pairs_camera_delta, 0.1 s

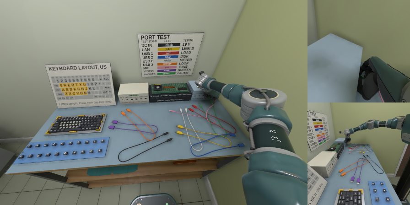R 418 -37 780, 9 53 84, 99 0 -10, 0, tips 14 37 106, 19 54 109, 7 45 63, -10 43 56, -22 42 51. Base. Head -4 45. Camera 568, 0 -70 -71

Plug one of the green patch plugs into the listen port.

position x=-1 y=-1 z=+1 rotation rx=-0.1 ry=-0.1 rz=+0.0 thumb thumb_x=+0 thumb_y=-1 thumb_z=+0 index index_x=+0 index_y=+2 index_z=+0 middle middle_x=+0 middle_y=+0 middle_z=+0 ring ring_x=+0 ring_y=+0 ring_z=+0 little little_x=+0 little_y=+0 little_z=+0 | base forward=+0 left=+0 turn_left=+0.0
